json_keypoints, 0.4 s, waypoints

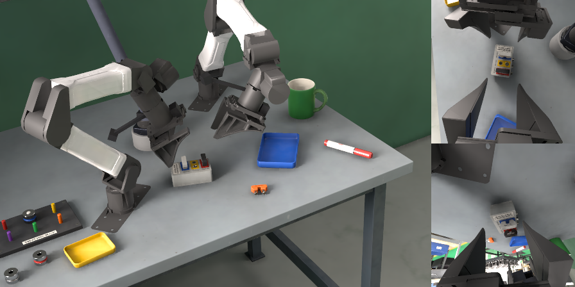R 133 -169 81, 37 22 -90, -46 89 2, 75. L 238 -93 124, -41 -34 -85, -45 88 -13, 60. Camera 841 -1529 1018, -33 79 -51, 93 35 -7
{"right": {"points": [88.4, -194.8, 188.7, 155.0, -211.0, 79.4, 111.5, -126.6, 81.6]}, "left": {"points": [287.3, -52.2, 226.0, 219.8, -57.1, 119.1, 255.5, -127.9, 129.7]}}

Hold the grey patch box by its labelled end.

{"right": {"points": [88.3, -194.9, 184.7, 155.0, -211.0, 75.4, 111.5, -126.6, 77.6]}, "left": {"points": [277.2, -67.0, 210.3, 204.9, -71.2, 106.6, 242.2, -141.5, 114.2]}}
